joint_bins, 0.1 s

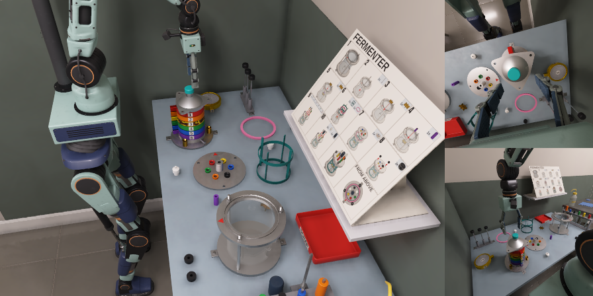R joints 12 6 25 125 -4 49 15, 382 74 277, 1 0 -100, -2 100 0, 83. Torso joints 431. Base. Camera 235 -1204 1065, 15 73 -67, 98 -20 0

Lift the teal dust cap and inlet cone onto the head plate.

129 124 127 131 130 128 127 154 128 128 128 128
